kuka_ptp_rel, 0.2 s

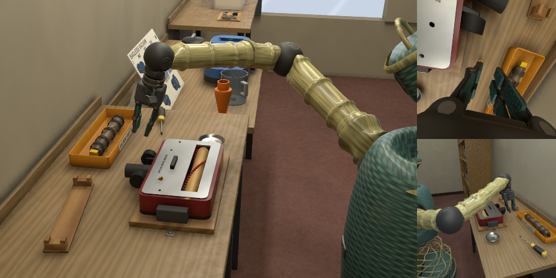R joints 122 56 74 99 98 88 -47, 779 -350 76, 25 -3 -97, 97 -2 25, 26. Torso joints 402. Camera 432 1051 744, 9 -89 -44, -99 -11 2

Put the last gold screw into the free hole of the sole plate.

PTP_REL {A1 -3.26, A2 -1.37, A3 -0.40, A4 -4.98, A5 5.28, A6 3.76, A7 -3.45}
GRIP(26.7)
